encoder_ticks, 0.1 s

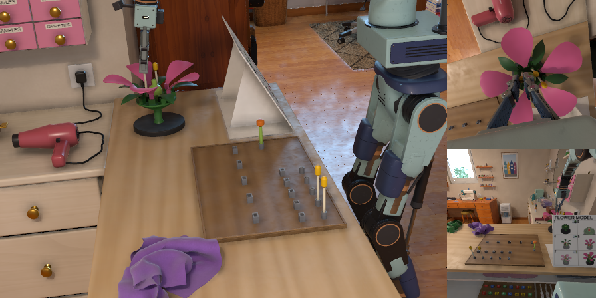R joints -4 64 -26 47 27 64 -17, 747 -67 988, 16 0 -99, 1 -100 0, 12. Torso joints 438. Base. Camera 650 1708 1527, -6 -90 -42, -99 10 -7
2000,2782,1753,2581,2355,2777,1860,12,438,0,0,2048

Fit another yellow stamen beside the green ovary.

1999,2785,1755,2586,2356,2768,1858,7,438,0,0,2048
